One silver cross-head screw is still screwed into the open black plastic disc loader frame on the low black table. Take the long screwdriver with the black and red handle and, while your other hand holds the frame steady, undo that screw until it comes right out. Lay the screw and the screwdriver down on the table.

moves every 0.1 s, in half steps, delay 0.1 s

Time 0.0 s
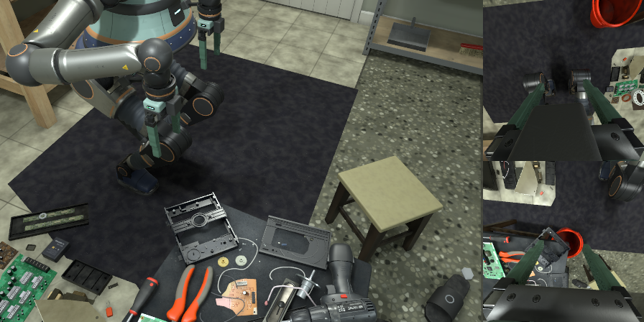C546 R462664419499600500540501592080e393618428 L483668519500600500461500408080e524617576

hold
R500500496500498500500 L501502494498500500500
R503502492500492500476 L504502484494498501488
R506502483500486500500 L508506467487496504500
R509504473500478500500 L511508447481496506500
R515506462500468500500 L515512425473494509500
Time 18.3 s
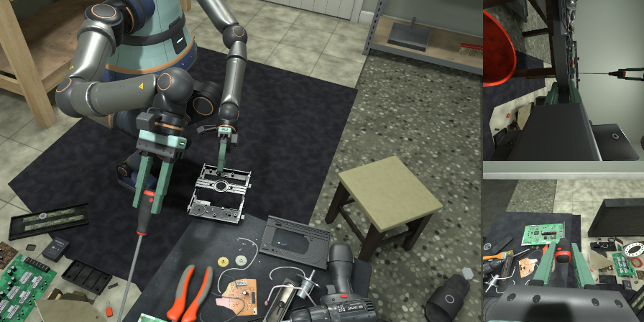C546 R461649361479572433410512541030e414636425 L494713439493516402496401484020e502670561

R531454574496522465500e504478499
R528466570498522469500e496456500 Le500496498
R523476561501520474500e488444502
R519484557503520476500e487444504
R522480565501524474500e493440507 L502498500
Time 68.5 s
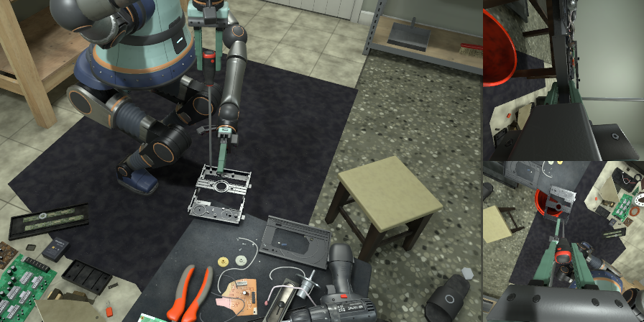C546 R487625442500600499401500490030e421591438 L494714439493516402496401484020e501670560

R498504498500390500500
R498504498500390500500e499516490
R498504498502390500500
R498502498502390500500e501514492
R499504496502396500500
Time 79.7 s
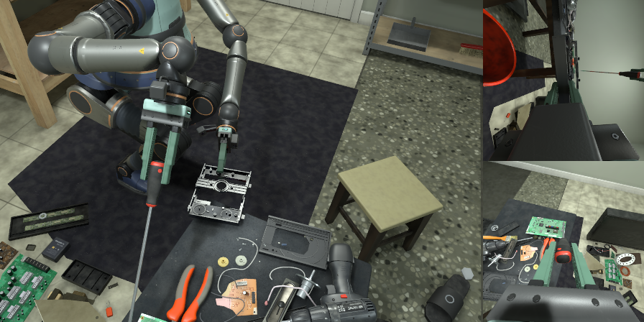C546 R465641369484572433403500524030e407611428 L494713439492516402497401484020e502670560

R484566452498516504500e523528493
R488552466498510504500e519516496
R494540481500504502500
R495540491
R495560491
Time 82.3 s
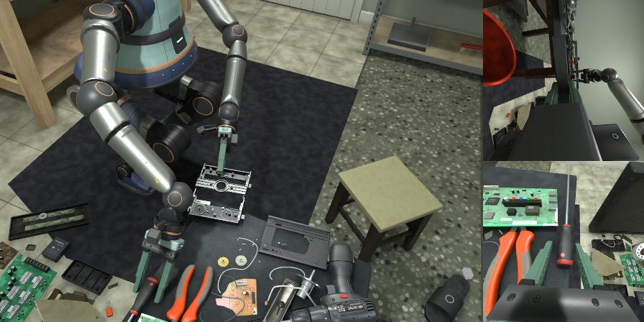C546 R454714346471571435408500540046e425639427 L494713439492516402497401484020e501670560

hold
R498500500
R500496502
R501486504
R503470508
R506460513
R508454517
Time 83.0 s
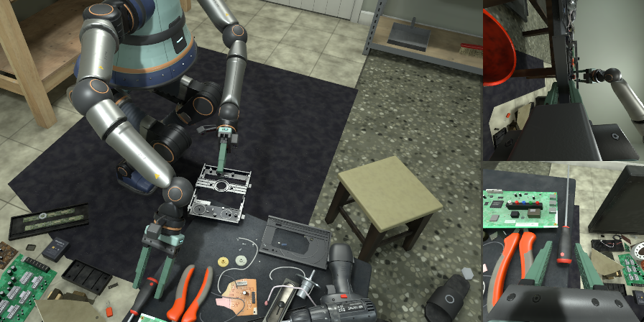C546 R455711346471571435408500540046e423637426 L494713439492516402497401484020e501670560

R512456532504500499478
R516460552511500495500
R525470574515500494500
R531478592521500491500
R535482605526500489500
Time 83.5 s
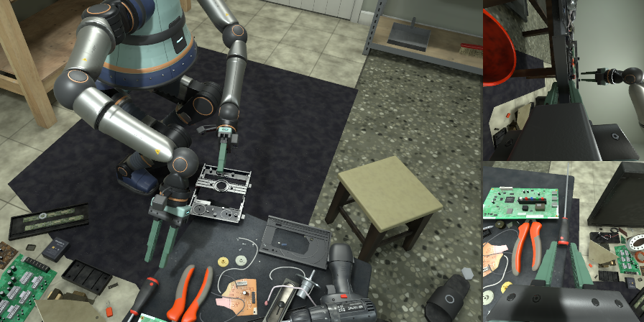C546 R460699361475577442408500540024e415631425 L494713439492516402497401484020e501670560

R535482609525502491500e486484502
R535484607525504491500e496482501
R535486607526506489500
R532492599522516487496
R527498588518530486500
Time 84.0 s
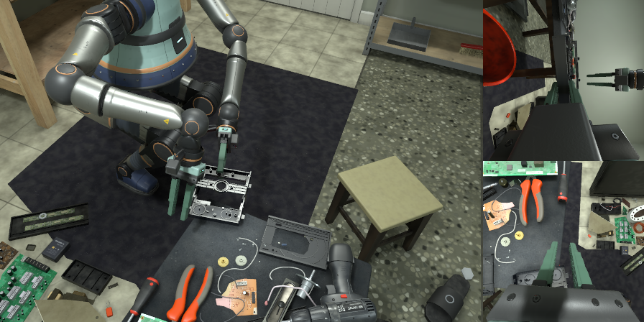C546 R470695390483591461410501543023e411628425 L494713439492516402497401484020e502670560

R524504580514542486500
R521506571510550485500
R522508569510556483500
R522510567510558483500
R522508567510558485500e512494501
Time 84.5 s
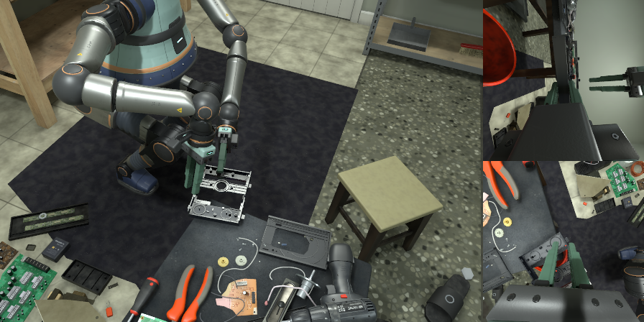C546 R476696409484596477433506574020e415628425 L494713439492516402497401484020e502670560

R522508567508558485500
R522506565508558485500
R522508565510558485500
R522508565510556483500
R522510563508554485500
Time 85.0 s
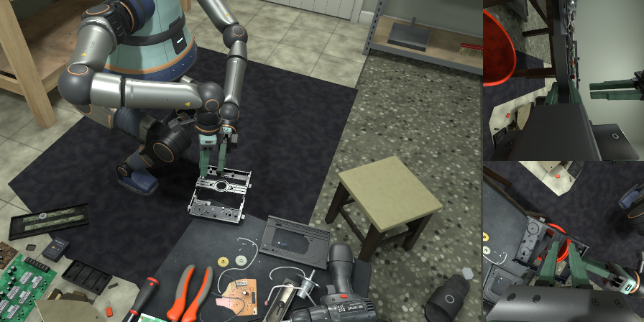C546 R483698429491599494488505599020e418628426 L494713439492516402497401484020e502670560

R520516553508548487500
R515526538505536491500
R507530521503520494500
R503528510502508496500
R500518502
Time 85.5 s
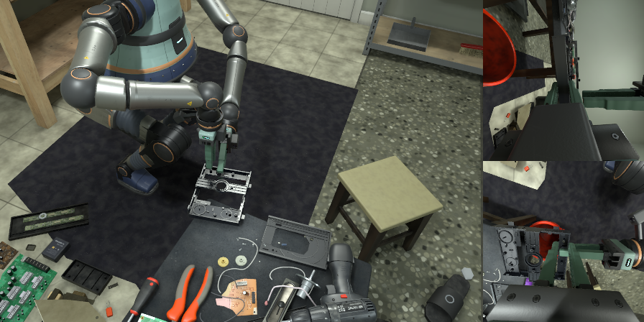C546 R487704440500600500521500598020e419630425 L494713439492516402497401484020e502670560

R500508498
hold
hold
R500504498500500500496
R502508498
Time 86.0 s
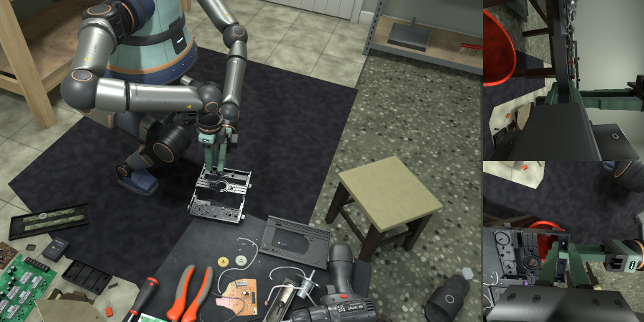C546 R487706440500600500521500598018e419631425 L494713439492516402497401484020e502670560

R502514498500498500500
R500516498
R500512498
R500506500
R500504500
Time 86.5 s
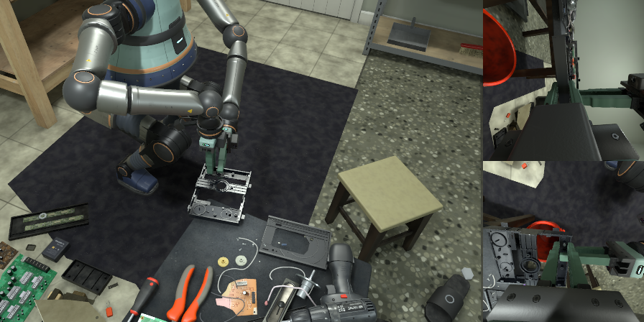C546 R487709439500600500520500598016e419632426 L494713439492516402497401484020e502670560

hold
hold
R500500500500500500484
hold
hold
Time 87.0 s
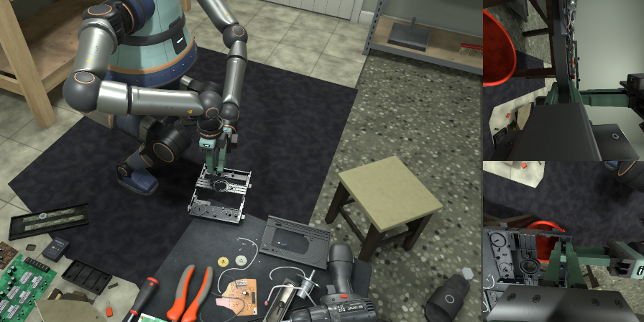C546 R487710439500600501520499598006e419632426 L494713439493516402497401484020e502670560

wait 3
R500498498
R500496498
R500494498
hold
R500494500
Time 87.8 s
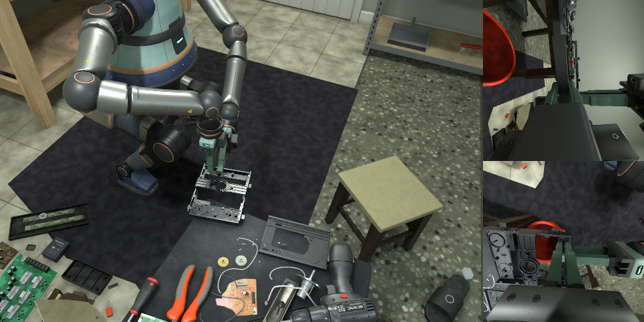C546 R487709439500600500521499598004e419632426 L494713438493516402497401484020e501670560

R500492500
R500490500
R500490498e500492500
R500490500e500492500
R500492502e500496500
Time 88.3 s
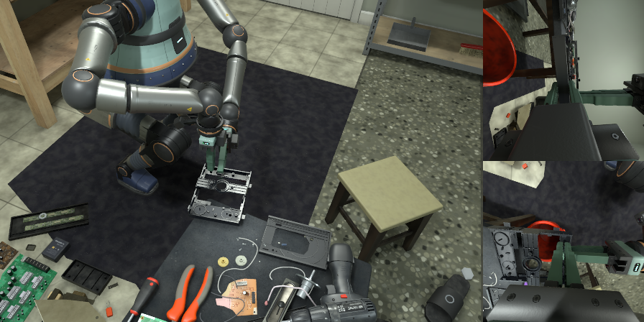C546 R487707439500600500521500598003e419631426 L494713439492516402497401484020e502670560

R500490502e498496500
R500484500e498494500
R500480500
R500476500
R500472500
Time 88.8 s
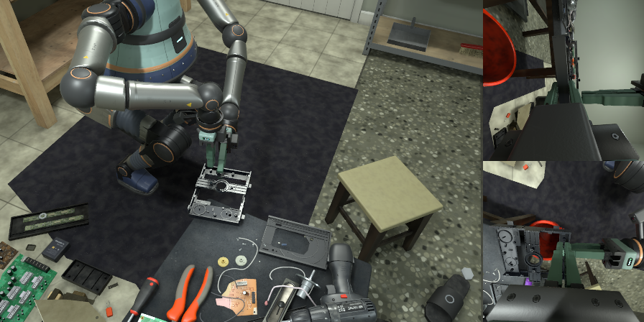C546 R487703439500600500520500598003e419630426 L494713439492516402497401484020e501669560

R500470500
R498474500
R500484500
hold
hold
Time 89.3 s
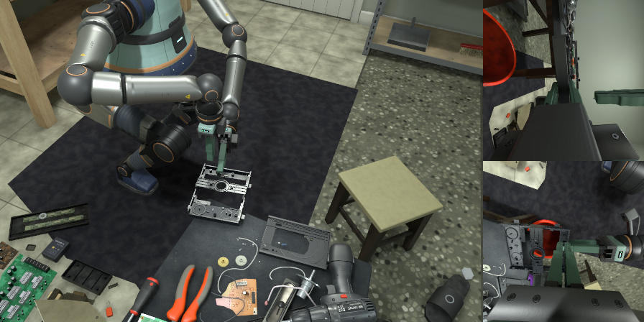C546 R487697439500600500520500598003e417628425 L494713439492516402497401484020e501669560

hold
R496502483498494504500
R491502463497484506500
R484502436497474510500
R479502411494464513500
R476504398494458515500
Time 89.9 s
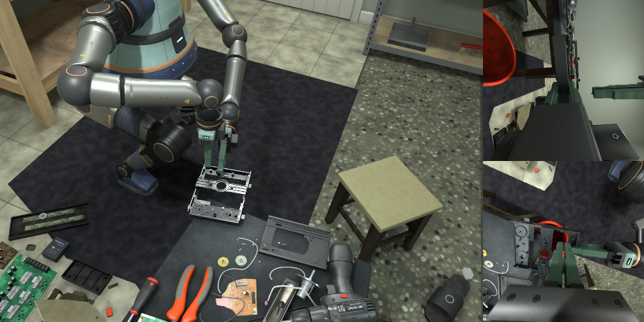C546 R485697431496600499509502600003e417629425 L494713439492516402497401484020e501669560

R473504392494456515500e508496501
R473504390494454515500e510494501
R474502388492454515500e514496502
R474502388492454515500
R477500390492454515500
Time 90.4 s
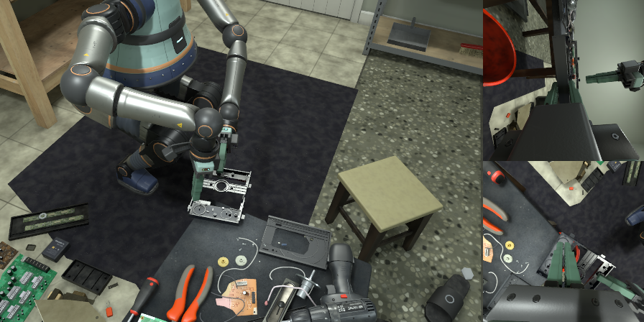C546 R477699402483598490468504595003e420628426 L494713439492516402497401484020e501670560

R475502390492454515500
R475504390492456515500
R478510401494460515500
R482516415494464513500
R489530442495476507500
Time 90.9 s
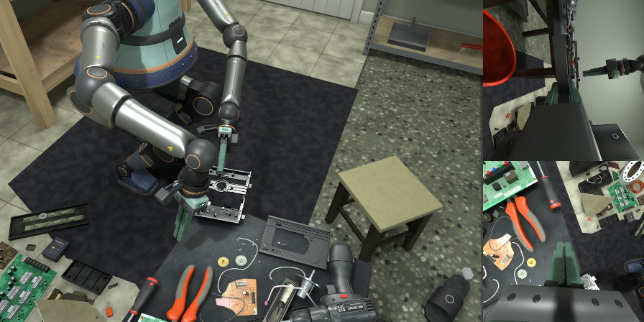C546 R470699373476594477433501574003e427630427 L494713439493516402497401484020e502670560

R494542467496488501500
R496548485498494500500
R497546494e514516504
R499536496500500500500
R499524496
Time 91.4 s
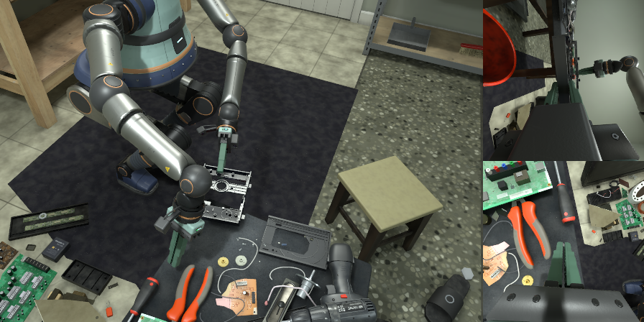C546 R468709364475593472424500565003e433636428 L494713439493516402497401484020e501669560

R498514498
R498506500
hold
R500500500
hold
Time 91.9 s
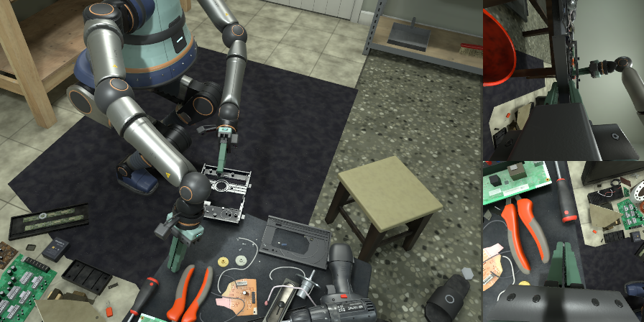C546 R467714363475593472424500566003e434638429 L494713439492516402497401484020e501669560

hold
R500500500500500500513
hold
hold
hold
hold
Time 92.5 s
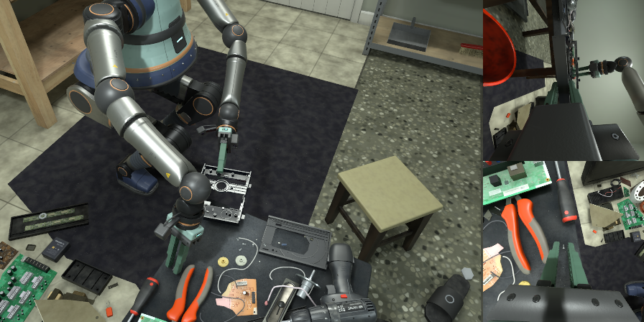C546 R467714363475593472424500566016e434638429 L494713439492516402497401484020e501669560

R500496500
R500490500
R502476502
R503460504
R506444513500504500500
R509436523500508498540
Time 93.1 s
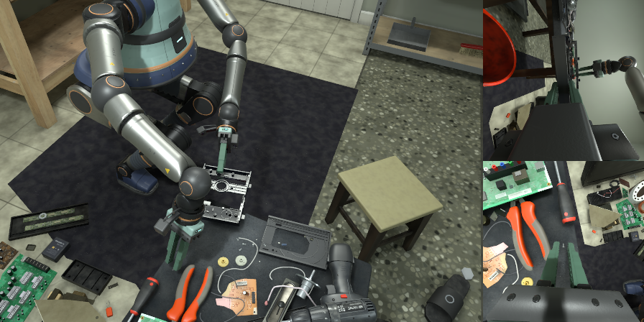C546 R468709364475593472425500566016e432635428 L494713439492516402497401484020e501669560

R514450546503520492500
R519470571506534487500
R523488590506546485500e472484497
R526496602508552483500e472490497
R525502606508554481500e470494496
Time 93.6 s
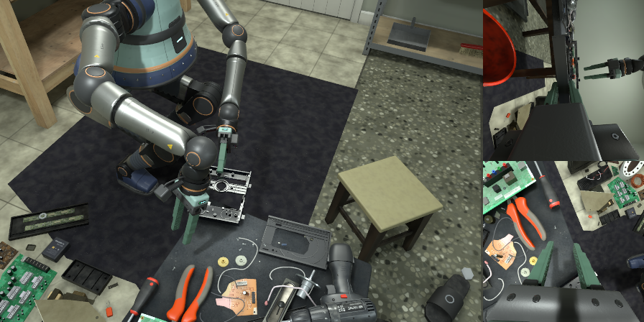C546 R472698379478595480443504582044e425629426 L494713439492516402497401484020e501669560

R527502608509556479500
R527502606508556481500
R527502604508556481500
R526506598508552481500
R525510590508546483500
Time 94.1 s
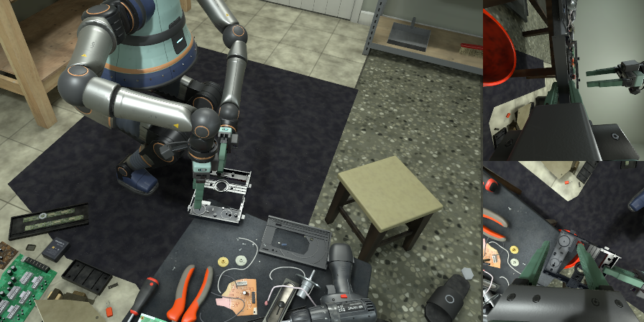C546 R480698407490599494492505600056e417629425 L494713439492516402497401484020e502670560

R520522567508536487500
R511534542505524493500
R506540519502512496500e502504500
R503538506
R500526500
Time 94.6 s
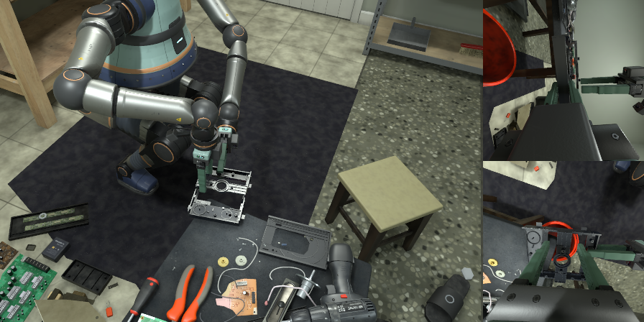C546 R484705423500600500520500598056e415631425 L494713439493516402497401484020e502670560

R498514500500500500460
R500504498500500500460
R500502500500500500460
R500500500500500500460
R500500500500500500462
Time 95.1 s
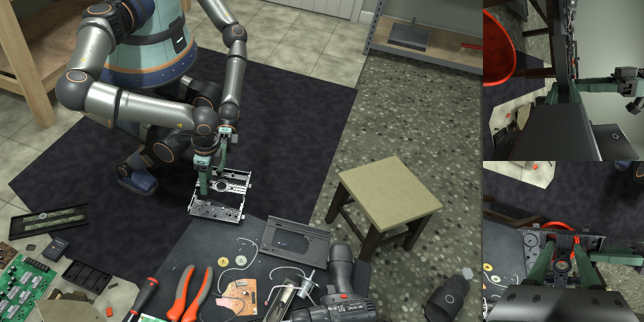C546 R484709423500600500521500598037e416631425 L494713439492516402497401484020e501670560

hold
hold
hold
L500498500498500500532
hold
hold
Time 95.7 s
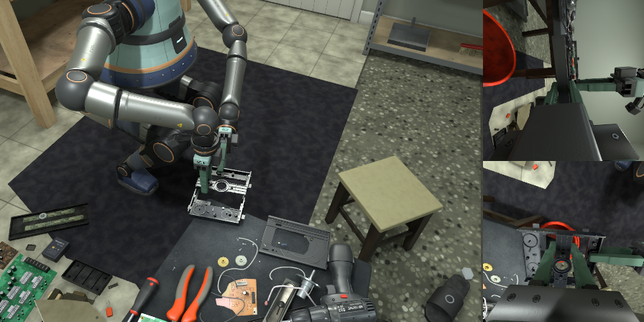C546 R484709423500600500521500598030e416631425 L494713439493516401497401485026e501670560

L500502502
hold
hold
hold
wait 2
L500500502502500500500
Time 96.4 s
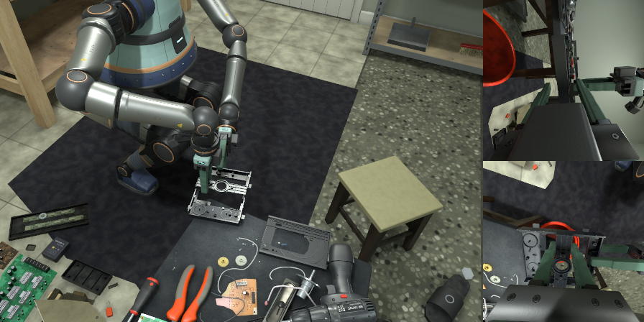C546 R484709423500600500521500598030e416632425 L494713439492515401497401485052e501670560

R500496500 L501498508504500500500
R500490500 L502496520506502501500
R500486498500498500500 L503496529508502499500
R498488498 L502490532508504499500e529510542
R497492494500498498500 L500482532508506499500e538482531
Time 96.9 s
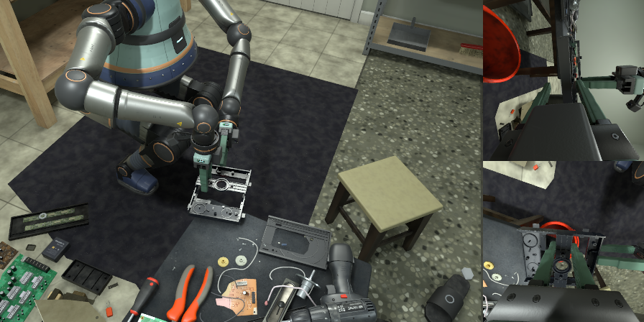C546 R484707423499600500520500598030e415631425 L494713443491521403497402480052e505671566

R492494483500490498500 L498470532512506499500
R488494468500482500500 L498464532516506498500
R481496457500478500500 L502462532518506498500
R478500449498474500500 L502456531520506500500
R475500444498472500500 L501460526518506500500
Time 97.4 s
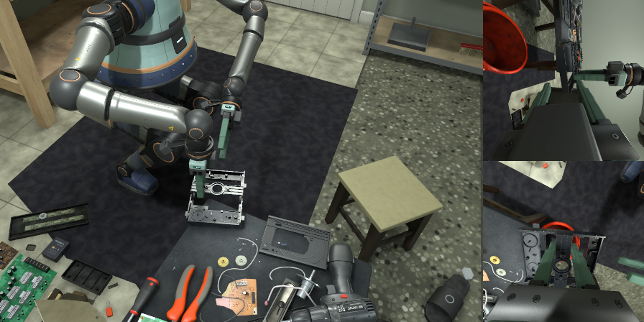C546 R481705415500600500506500600030e412631425 L494703452486533407494406467052e518652569

R475500444498472500500 L500472518512504499500
R477500445500472500500 L501484510506502501500
R477500445500470500500 L500492502502502500500
R475500444498470500500
R475500444498470500500
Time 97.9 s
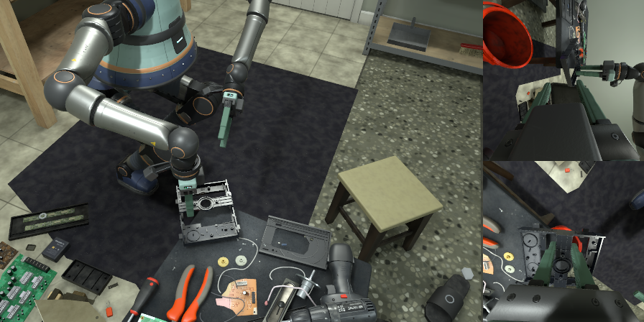C546 R475706401500600500481500598030e409632425 L495698456484541410493409460052e521635568

R478502449500474500500e500496498
R483504460500480500500e504498500
R491506477498486500500e504500499
R497508492
R500508498
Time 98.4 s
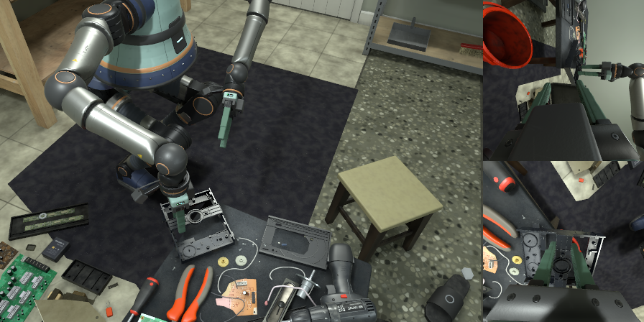C546 R469707389500600500460500592030e410632425 L495698456484541410493409460052e521635568

R500510500
R500508500
hold
hold
R500498500500500498526
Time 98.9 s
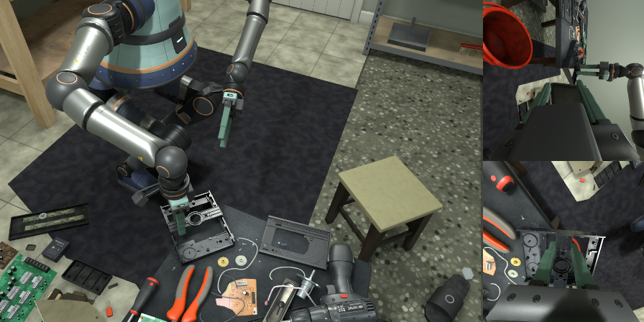C546 R469709389500600499460500592030e410633425 L495697456484541410493409460052e521635568

hold
R500500500
hold
hold
hold
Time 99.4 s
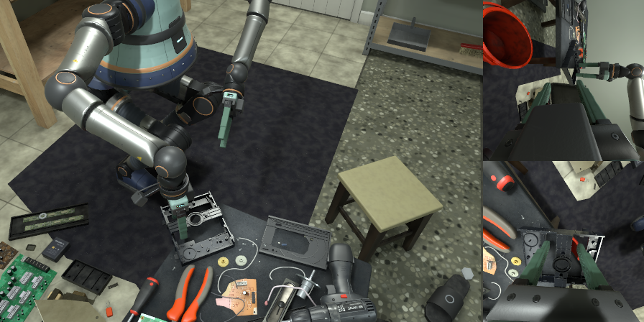C546 R469709389500600500460501592056e410633425 L495698456484541410493409460052e521635568

hold
R500498500
R500496500
R500486500
R500470500
R500452500
R500434500
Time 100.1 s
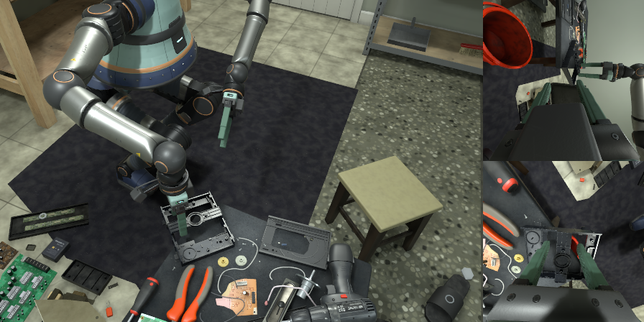C546 R469704389500600500460501592056e409632425 L495697456484541410493409460052e521635568

R500420500
R500414500
R500424500
R500450498
R500472498
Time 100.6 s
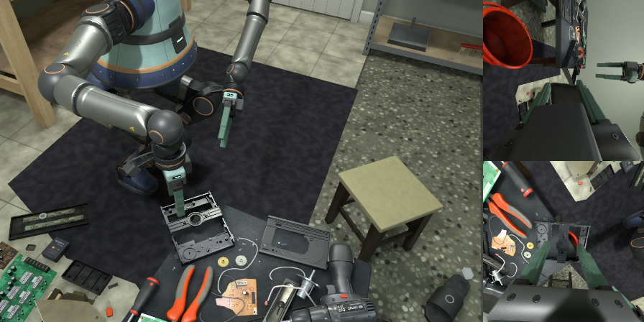C546 R469684389501600500460500592056e407628425 L495697456484541410493409460052e521636568

hold
hold
hold
hold
hold
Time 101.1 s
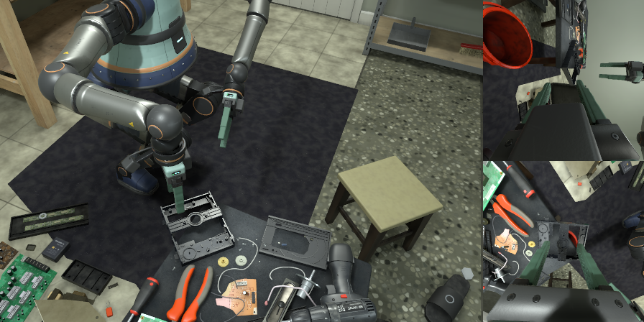C546 R469681389500600500460500592056e408627425 L495697456484541410493409460052e521635568

hold
hold
hold
hold
hold
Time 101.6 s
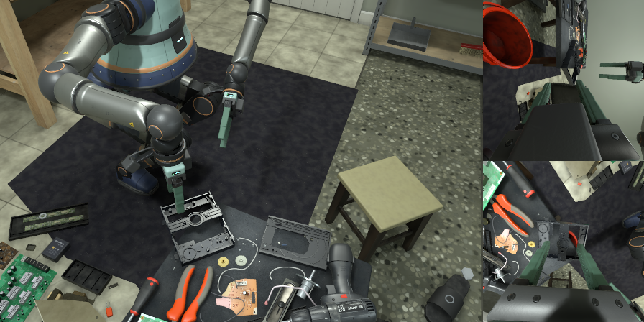C546 R469681389500600500460500592056e408627425 L495697456484541410493409460052e521635568

done
